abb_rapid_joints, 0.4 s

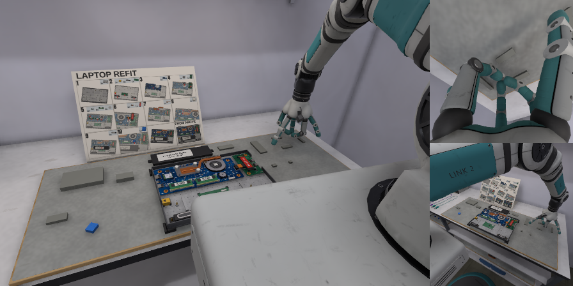R joints 25 70 59 0 50 -30, 682 -293 55, 1 0 -100, 100 9 1, 7, tips 0 -10 132, 102 -33 138, 7 10 132, -7 10 132, -102 -33 138. Torso joints 778. Base. Camera -2 248 501, 81 -27 -52, -29 -96 5
MoveAbsJ [25.3,69.5,59.5,0.2,50.5,-30.4], vmax, fine, tool0;
g_MoveTo 6.8;
Set_thumb [0.0,-9.8,131.8];
Set_index [102.0,-32.8,137.8];
Set_middle [7.4,9.8,132.0];
Set_ring [-7.4,9.6,132.1];
Set_little [-101.9,-33.1,137.8];
Set_torso [778.3];
Set_base [0.0,0.0,0.0];

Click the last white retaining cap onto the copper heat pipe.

MoveAbsJ [18.9,59.6,76.8,0.1,43.1,-24.1], vmax, fine, tool0;
g_MoveTo 4.1;
Set_thumb [0.0,-8.7,131.1];
Set_index [102.2,-33.1,137.6];
Set_middle [5.4,8.8,131.0];
Set_ring [-6.3,8.7,131.1];
Set_little [-102.0,-33.1,137.7];
Set_base [0.0,-0.1,0.0];
